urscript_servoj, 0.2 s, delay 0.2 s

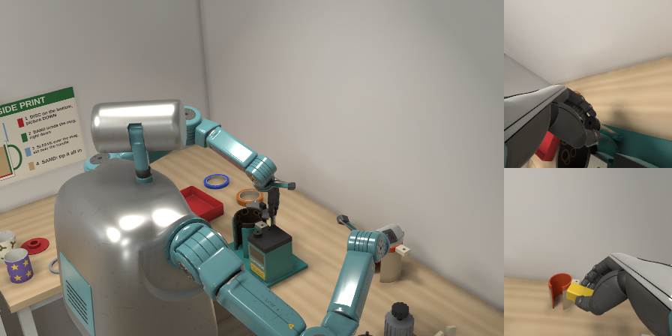R joints 25 61 -9 115 61 -52 55, 537 -301 242, 29 58 -76, 95 -25 17, 19, tips 15 29 124, 21 63 125, 4 63 125. L joints 103 17 -108 98 65 -96 129, 518 112 160, 1 0 -100, -69 -73 0, 23, tips 13 -26 125, 25 -64 126, 7 -65 125. Torso joints 325. Base. Camera -464 -1164 1172, 51 72 -47, 80 -60 -5
servoj([0.4442, 1.0632, -0.1626, 2.0124, 1.0622, -0.9105, 0.9641]) # right
rq_move(205) # right
set_thumb([0.015, 0.029, 0.124]) # right
set_index([0.021, 0.063, 0.125]) # right
set_middle([0.004, 0.063, 0.125]) # right
servoj([1.8039, 0.3038, -1.8780, 1.7152, 1.1285, -1.6819, 2.2451]) # left
rq_move(193) # left
set_thumb([0.013, -0.026, 0.125]) # left
set_index([0.025, -0.064, 0.126]) # left
set_middle([0.007, -0.065, 0.125]) # left
set_torso([0.325])
set_base([0.000, 0.000, 0.0000])

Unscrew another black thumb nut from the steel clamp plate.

servoj([0.4448, 1.0643, -0.1618, 2.0113, 1.0648, -0.9102, 0.9628]) # right
rq_move(245) # right
set_thumb([0.016, 0.045, 0.119]) # right
set_index([0.020, 0.053, 0.122]) # right
set_middle([0.005, 0.056, 0.123]) # right
servoj([1.8559, 0.5290, -1.9392, 1.9331, 0.9347, -1.2618, 1.6855]) # left
rq_move(170) # left
set_thumb([0.014, -0.022, 0.124]) # left
set_index([0.025, -0.070, 0.126]) # left
set_middle([0.007, -0.070, 0.125]) # left
set_base([0.000, 0.000, 0.0001])
